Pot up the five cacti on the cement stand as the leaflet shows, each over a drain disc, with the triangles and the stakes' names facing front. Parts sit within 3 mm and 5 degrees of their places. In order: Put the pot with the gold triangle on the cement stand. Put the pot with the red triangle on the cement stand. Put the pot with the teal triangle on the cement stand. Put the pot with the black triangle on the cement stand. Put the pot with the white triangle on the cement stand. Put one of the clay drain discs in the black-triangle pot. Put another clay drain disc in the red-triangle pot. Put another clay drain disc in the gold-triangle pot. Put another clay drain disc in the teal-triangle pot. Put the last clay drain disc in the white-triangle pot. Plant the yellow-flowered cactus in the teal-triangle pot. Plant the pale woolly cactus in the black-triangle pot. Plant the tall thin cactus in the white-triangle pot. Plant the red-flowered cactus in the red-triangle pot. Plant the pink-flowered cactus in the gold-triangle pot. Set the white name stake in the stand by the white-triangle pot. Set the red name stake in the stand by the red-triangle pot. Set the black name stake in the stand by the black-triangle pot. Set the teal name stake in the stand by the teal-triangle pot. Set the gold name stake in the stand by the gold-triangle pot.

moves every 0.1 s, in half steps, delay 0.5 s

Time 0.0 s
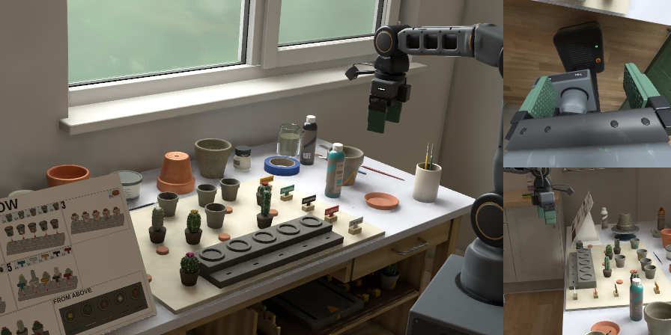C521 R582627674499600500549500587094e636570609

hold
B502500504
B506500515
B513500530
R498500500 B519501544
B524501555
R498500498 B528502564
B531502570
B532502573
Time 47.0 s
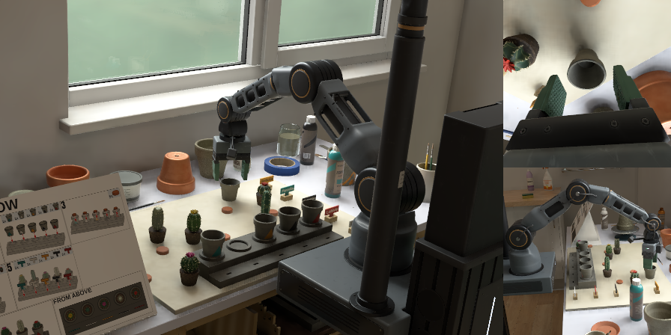C521 R495692742500600500402500479068e542605682

R503524505
R502528500
R500526498
R500520500
R500514500
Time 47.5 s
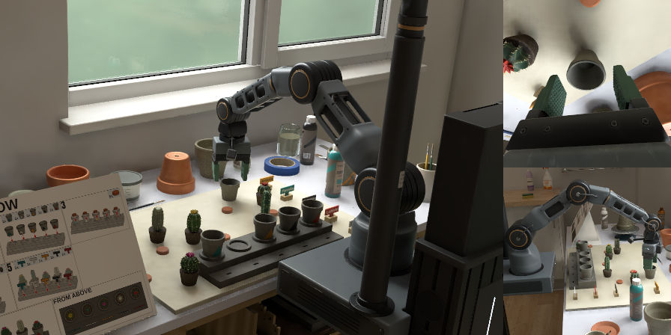C521 R495694742500600500402500480068e542606683

R500510500
hold
hold
R498500500
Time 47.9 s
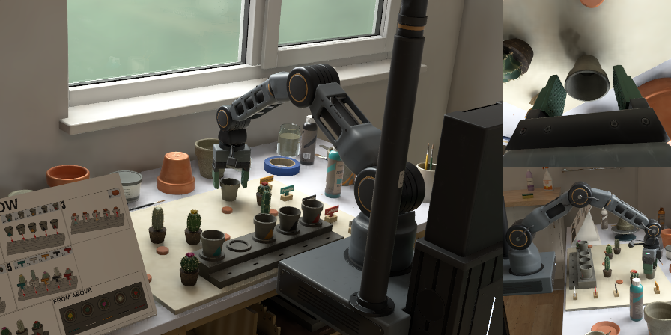C521 R495699743500600500402500480068e541609684

hold
R500500500500500500460
R502500500500500500460
R500500500500500500460
hold
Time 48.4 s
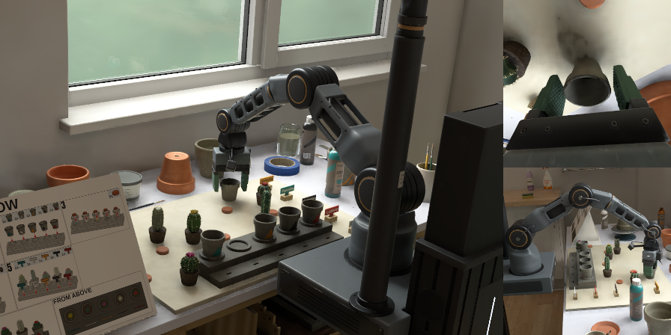C521 R495700743500600500402500480068e541609684

R500500500500500500460
R500500500500500500490
R500496500500500500490
R500478498500500500490
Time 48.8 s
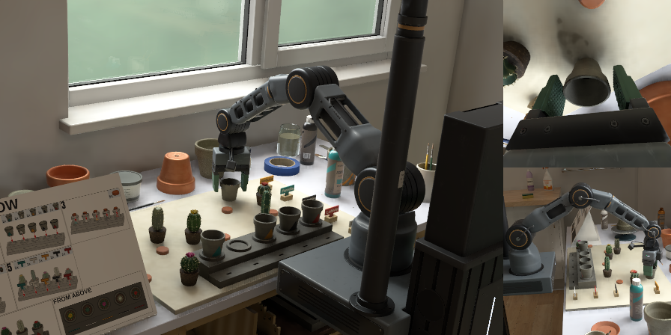C521 R495700743500600500402500480059e541609684

R501458492500504500500
R503440474500516500500
R504432456500530500500
R505436440500542500500
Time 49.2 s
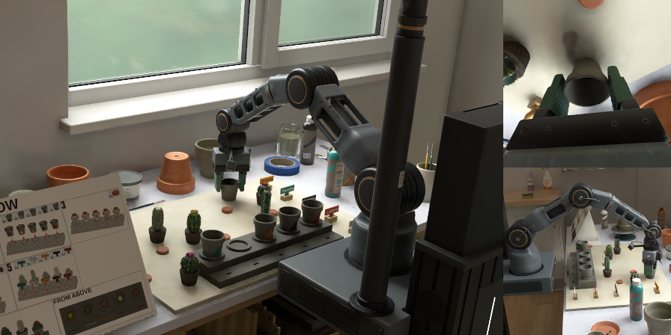C521 R495700743500600500402500480054e541609684

R504448432500552500500
R505460430500560500500
R506468432498564500500
R506476434498568498500
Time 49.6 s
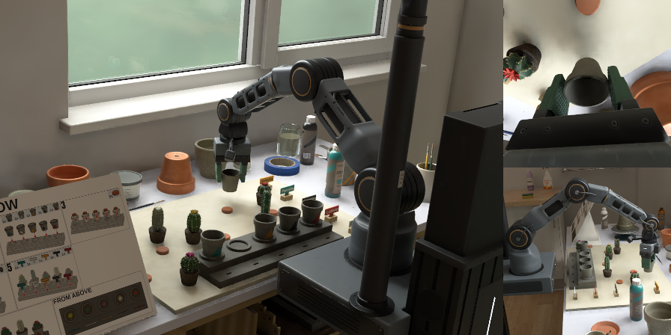C521 R496689737500600500400500491054e543600679

R506480434500570498500
R506484436500570500500
R505486438500568500500
R504488442498568500500
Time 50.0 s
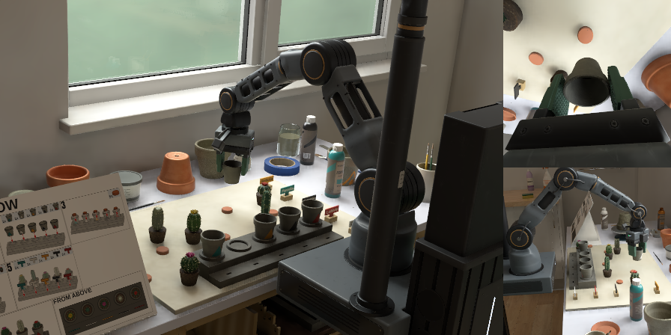C521 R497679722499600500406499533054e548589668

R503490442498570500500
R504494442500570500500
R504496442500570500500
R504496442500570500500
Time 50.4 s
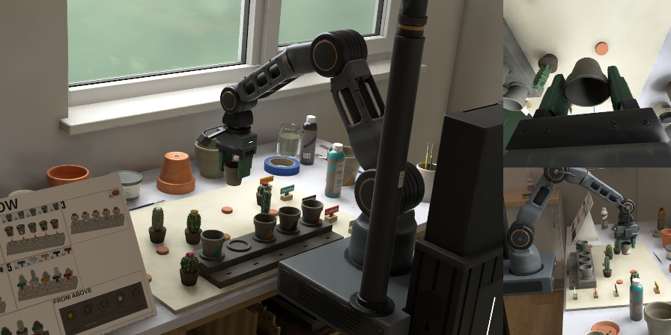C521 R498676710500600500431500572054e551583661

R504496442500570500500
R505498440500568500500
R505498440500568500500
R503500440498570500500
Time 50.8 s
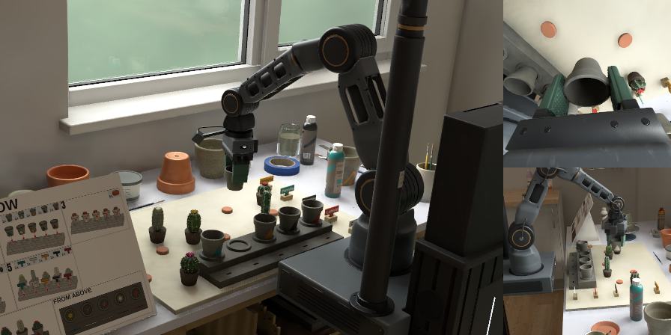C521 R500674696500600500482500598054e555578652

R503500438498570500500
R506502432500570500500
R507504430500568500500
R505512428500564500500
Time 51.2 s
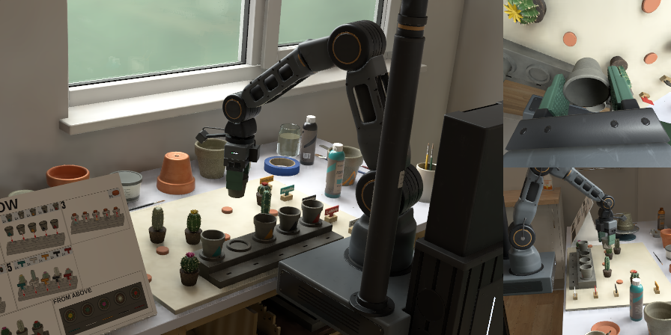C521 R501674683500600501534500594054e559575645

R505522428500560500500
R506536432500552500500
R504546442498540500500
R502546466498524500500
